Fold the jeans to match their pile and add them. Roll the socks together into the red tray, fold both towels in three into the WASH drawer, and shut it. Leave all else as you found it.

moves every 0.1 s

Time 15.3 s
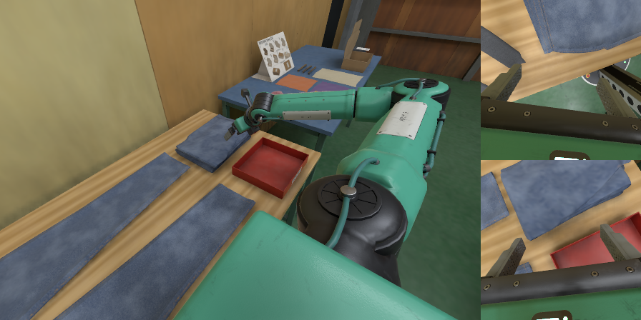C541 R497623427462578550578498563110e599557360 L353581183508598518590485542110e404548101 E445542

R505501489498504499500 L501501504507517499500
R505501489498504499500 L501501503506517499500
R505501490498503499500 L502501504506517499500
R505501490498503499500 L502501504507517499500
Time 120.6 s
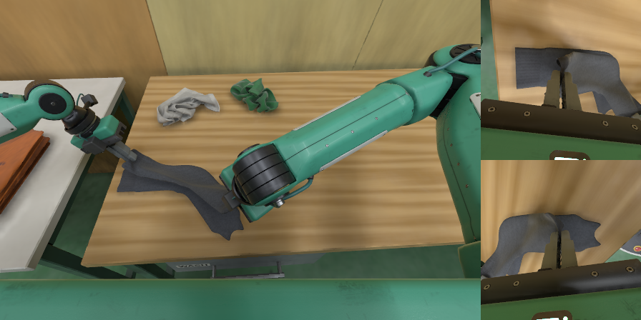C552 R497617308478593528558536427003e593551333 L426617339539592503592461508005e346564268 E500552

R487523489502499502500e479518506 L485523488500500497500
R489523491 L487523489
R491521492501500501500 L490520491500499499500
R493518494501500501500 L493517493
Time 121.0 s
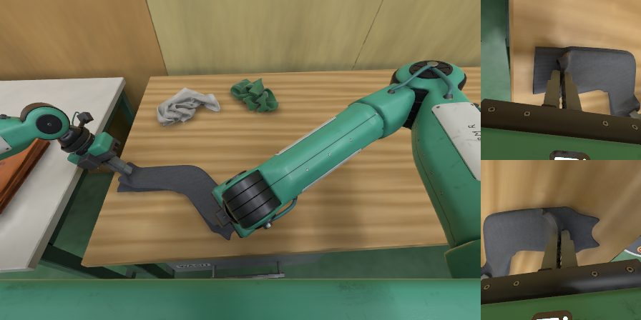C552 R493627305477593530558538428003e585559335 L421627336541591503591458509005e344564260 E500552

R495513496 L495513495500500499500
R498507497501499501500 L498507496
L500501498
hold
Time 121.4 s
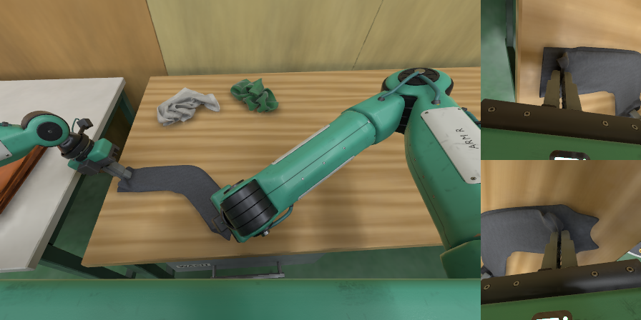C552 R491630304475592530558539429003e583562335 L420630335542591503590458508005e343565258 E500552

hold
hold
hold
R501498498500501500527 L500498499501500500526
R502497497 L498496499
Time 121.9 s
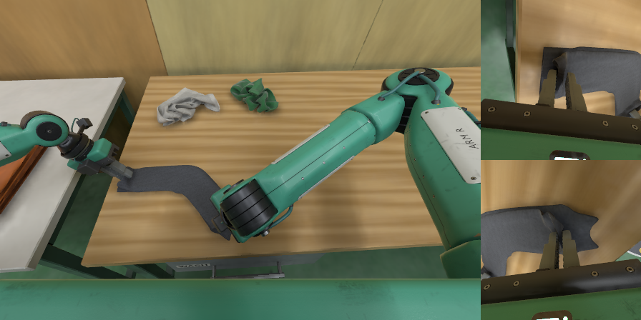C552 R491629304476592530558539428007e583562335 L420630335542591504590458508015e343565258 E500552

R503496497 L498496499
R503496498 L498496499
hold
R501499498
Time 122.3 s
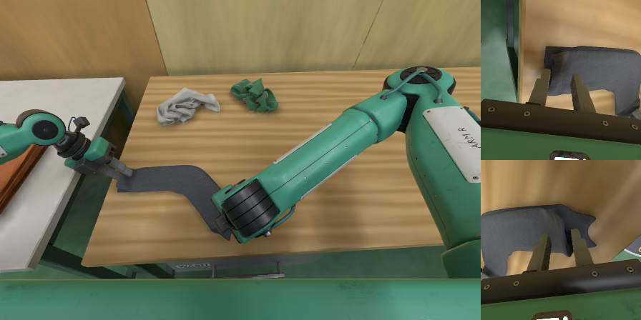C552 R492628303476592530557539428030e583562335 L419628335542591504590458508031e343564257 E500552

hold
hold
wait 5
R506492493 L490491499500500500514
R511484487500499499500 L481483498500500501500
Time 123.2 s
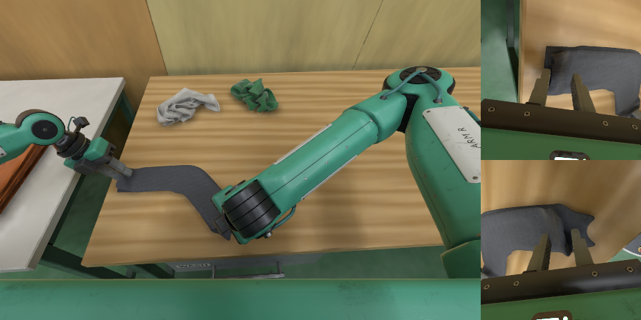C552 R492628303476592530557539428030e583561335 L419628334542591504590458508031e342564256 E500552

R518473489496497496500 L487471496501504505500
R526465495492494492500 L500463495501508510500
R532460503490493489500 L515458493501510513500
R535461507489492489500 L524460491502511514500e507493529
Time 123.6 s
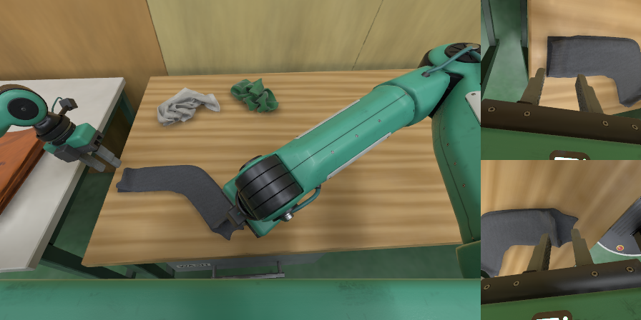C552 R503614300484596521566526430030e593549333 L416614333531595502595469499045e343561257 E500552

R537468510490491490500 L528470489502512513500e509494533
R540477512491490492500 L529481488501513511500
R545484515494489495500e553494472 L531491487501513509500
R547488517497488498500e558497466 L533496487501513506500
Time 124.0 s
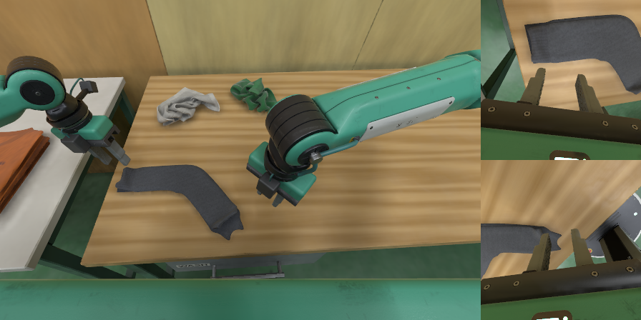C552 R519604306493599507578510438030e613542323 L428605328515599500597485481045e347559271 E500552

R548491518498488499500 L533498487501512505500
R549493520499489500500 L532498487501511505500
R547494521499489500500 L531498489501511504500
R548495522499489500500 L530499489500511504500
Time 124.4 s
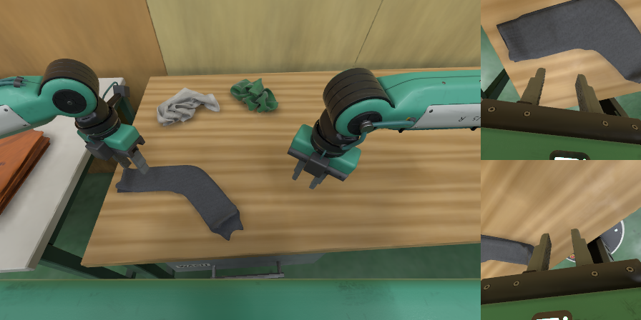C552 R539601315492600504587509452030e636544306 L441604323508600500593492464045e353560284 E500552

R547496522499490500500 L529499489500510504500
R547497522499491500500 L529499489500509504500
R543498520499491500500e521504468 L526499490501508503500
R538498518499492499500 L522499491501507502500
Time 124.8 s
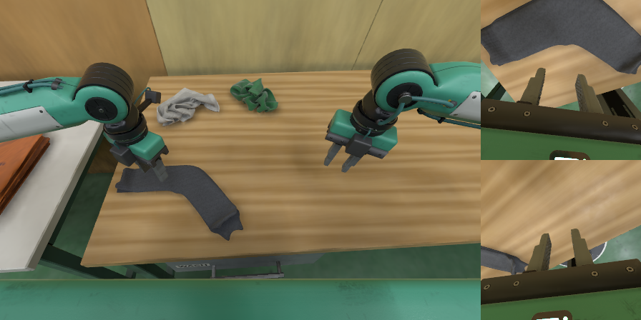C552 R558600325491600501593509464030e649548290 L452604319502600500588498452045e361560297 E500552

R530498515499494499500 L518499493500506502500
R522499511500496500500 L514499495500505502500
R512499506 L507499497
R504499501
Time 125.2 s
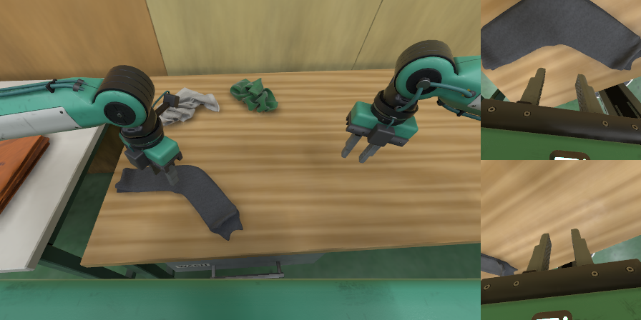C552 R567599330491600500595509470030e653549283 L458604317499600500584500446045e367560304 E500552

hold
hold
hold
hold
R499499499
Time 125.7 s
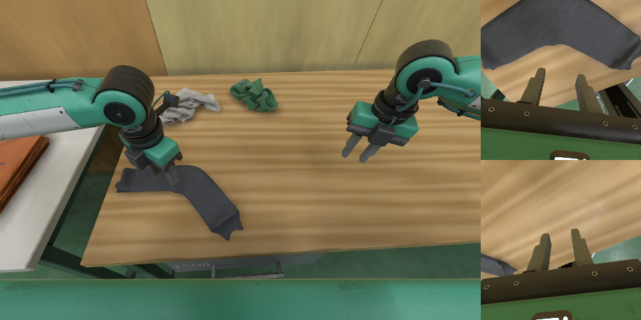C552 R568599330491600500595508470030e653549283 L458604317500600500584500446045e367560304 E500552

R498499500
hold
hold
hold
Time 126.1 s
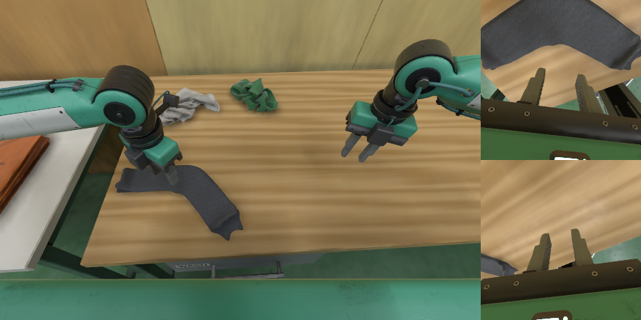C552 R567599330491600500595508470030e653549284 L458604317500600500584500446045e367560304 E500552

L510500494500501500508
L521500489501503500500
L531501484501505501500
L536503481502506502500
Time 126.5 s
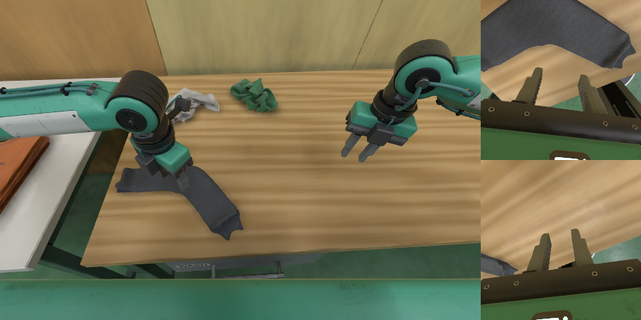C552 R567599330491600500595508470030e653549284 L466604314499600501582501443053e374560311 E500552

L539506479502507502500
L539508479502508501500
L537511480501508501500e549503526
L535515481502509502500
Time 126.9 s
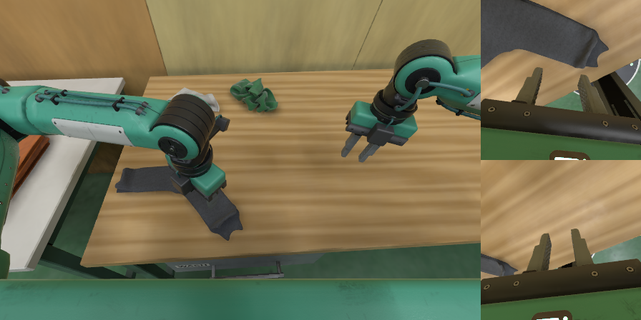C552 R567599330491600500595508470030e652549284 L482608306497600503575505434053e394561324 E500552

L532522483502511502500
L526528485502512502500
L515531491502510502500
L506532496502506501500
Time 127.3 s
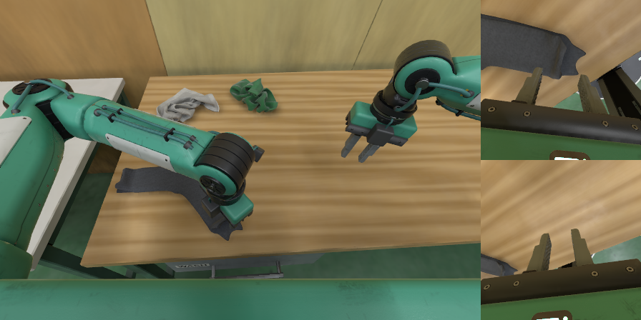C552 R567599330491600500595508470030e652549283 L493619300494600507564510424053e410567330 E500552

L501528499501503500500
L499522499
L499511499
hold
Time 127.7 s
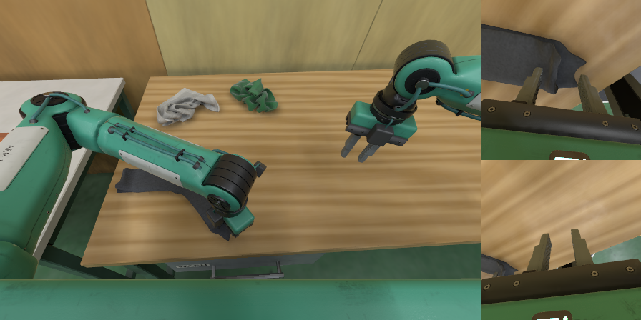C552 R567599330491600500595508470030e652549283 L494628300493599508562510422053e411573330 E500552

hold
hold
hold
L498499499
hold
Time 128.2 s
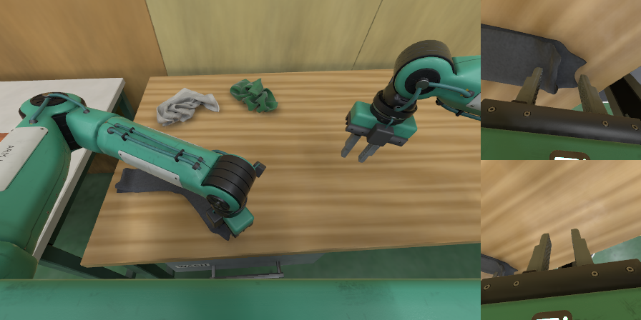C552 R567599330491600500595508470030e652549283 L493629300494599508562510422053e411573329 E500552

hold
L499500500
hold
hold
L499504499
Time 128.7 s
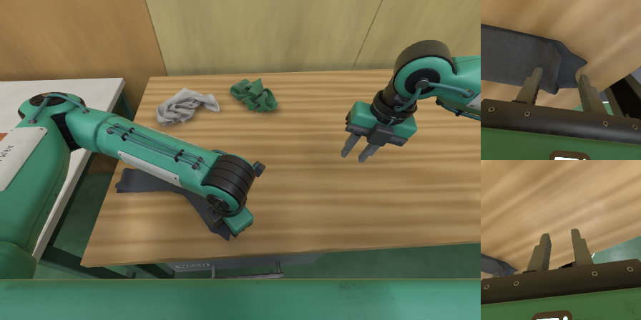C552 R567599330491600500595508470030e652549283 L493629300494599508562510422053e410573329 E500552

L499508499
L499510499
L499509499
L499506499
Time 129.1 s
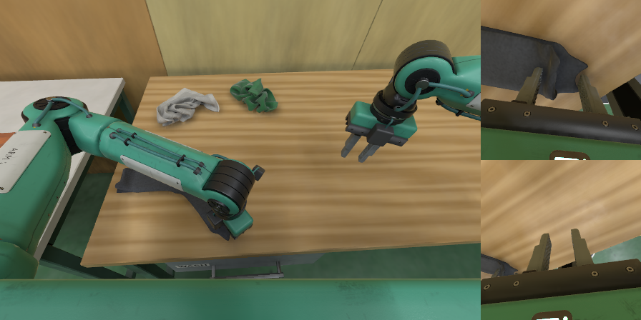C552 R567599330491600500595508470030e652549283 L493632300494599508562510422053e410575329 E500552

hold
hold
L495501503503500503478
L493500507506500505500
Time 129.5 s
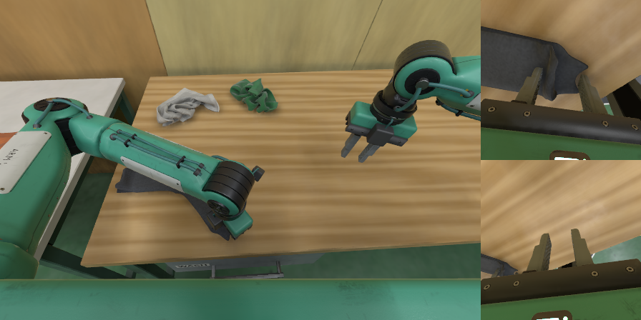C552 R567599330491600500595508470030e652549284 L493633301493599509562511422054e410575329 E500552

R499499499 L493501507
L496501504503500502500
hold
hold
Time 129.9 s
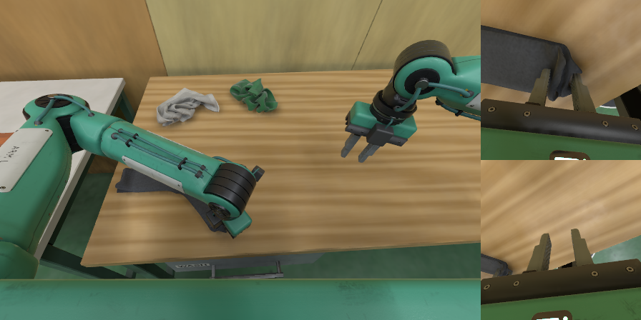C552 R567599330491600500595508470030e652549284 L492633302490599513561517423031e411574330 E500552

hold
hold
L497501502504500503469
L495500504507500505500
L495499505508500506500e516486506
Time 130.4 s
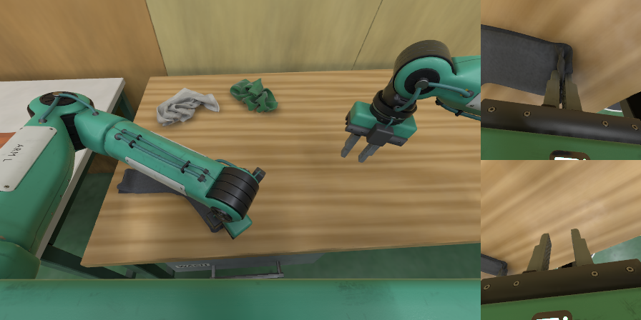C552 R567599330491600500595508470030e652549284 L491633304486597519560524424005e413573330 E500552

L496498504507500506500e516481507
L498499501505500504500
L498499500
hold
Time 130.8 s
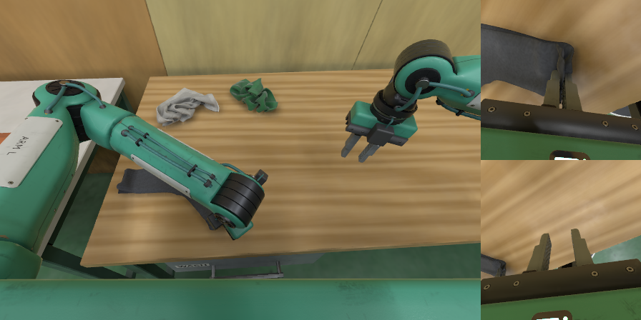C552 R567599330491600500595508470030e652549284 L490632305481595524559531425005e418568332 E500552

hold
hold
hold
L500500498
L500501498
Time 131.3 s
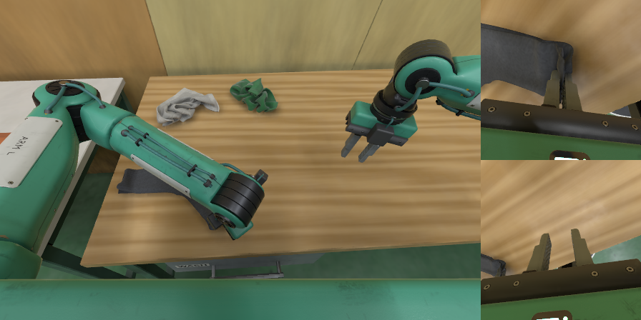C552 R567599330491600500595508470030e652549284 L490633304481595524559531425005e418568332 E500552

hold
hold
L499496500496500497500
L498492501492500494500
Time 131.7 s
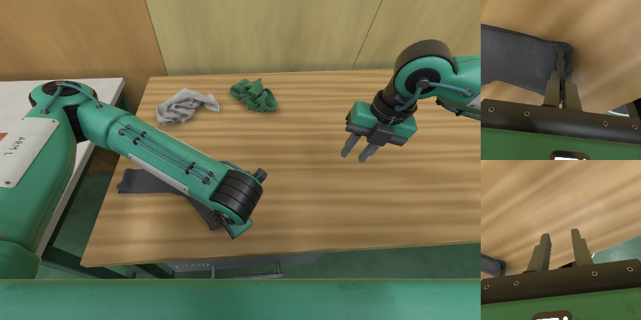C552 R567599330491600500595509470030e652549284 L490632304483596521560527424005e416568332 E500552

L496489502489499492500
L496488502488499490500
L497489503487500489500
L496491504486500488500
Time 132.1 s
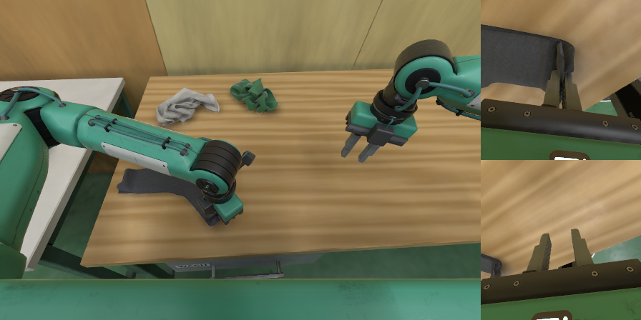C552 R567599330491600500595508470030e652549284 L489627306498600503562504422005e402568327 E500552

L496493504486500489500
L496494504486500489500
L496494504486500489500
L495495504486500489500
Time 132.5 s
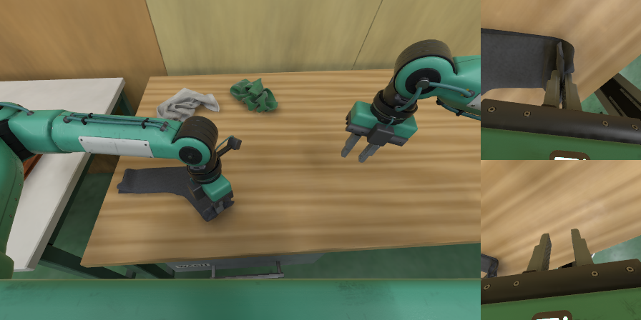C552 R567599330491600500595508470030e652549283 L487625308513598483561478424005e388571320 E500552

L495496504486500489500
L495497504487499489500
L494499505487499489500
L494500506486500489500
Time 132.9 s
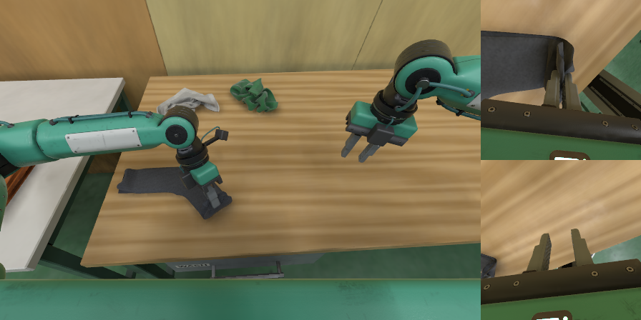C552 R567599330491600500595508470030e652549283 L485624310527590467557457430005e379576312 E500552

L494502506486500488500
L494502506486500489500e489512487
L494503505486500489500
L495504505487500489500
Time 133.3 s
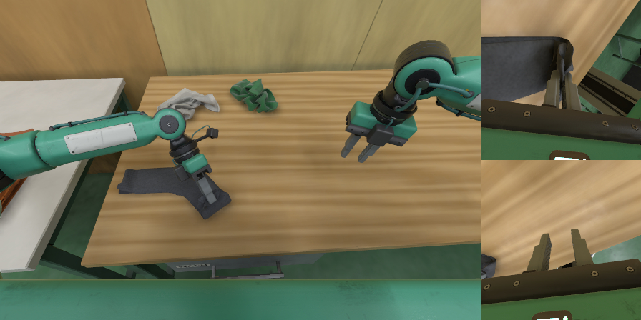C552 R567600330491600500595508470030e653549283 L483625313542574447546433442005e374582307 E500552

L495506504487500490500
L496505503489500491500
L497505502491500493500
L498504501493500495500
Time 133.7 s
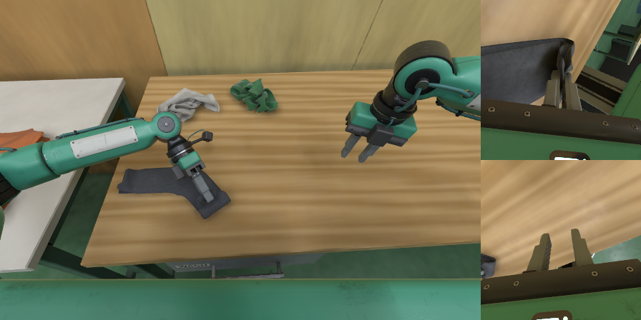C552 R567599330491600500595508470030e653549283 L481628315550559437537420453005e373589303 E500552

L499502501496500497500
hold
hold
hold
L501496497500500500516
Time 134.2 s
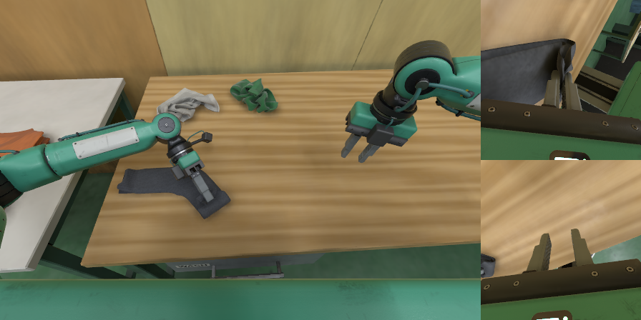C552 R567599330491600500595508470030e653549283 L481628315551557436536418455005e374590302 E500552

L502494495
L502495496
hold
hold
